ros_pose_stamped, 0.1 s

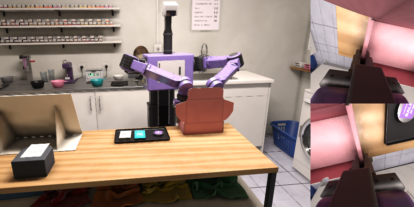R 488 -70 901, -2 -13 -99, -14 -98 13, 15. L 539 139 897, 1 12 -99, -14 -98 -12, 16. Base. Camera 1702 -527 1384, -93 24 -28, 26 97 -1
right_pose: {position: {x: 0.4881, y: -0.0696, z: 0.9008}, orientation: {x: 0.996, y: -0.069, z: -0.005, w: 0.064}}
right_gripper: {position: 0.0154}
left_pose: {position: {x: 0.5388, y: 0.1393, z: 0.8968}, orientation: {x: -0.995, y: 0.072, z: -0.001, w: 0.062}}
left_gripper: {position: 0.0155}
base: {forward: 0.0000, left: 0.0000, turn_left: 0.000}

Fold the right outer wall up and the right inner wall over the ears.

right_pose: {position: {x: 0.5071, y: -0.1037, z: 0.8966}, orientation: {x: 0.995, y: -0.069, z: -0.005, w: 0.071}}
right_gripper: {position: 0.0128}
left_pose: {position: {x: 0.5575, y: 0.1091, z: 0.8956}, orientation: {x: -0.995, y: 0.074, z: -0.005, w: 0.070}}
left_gripper: {position: 0.0125}
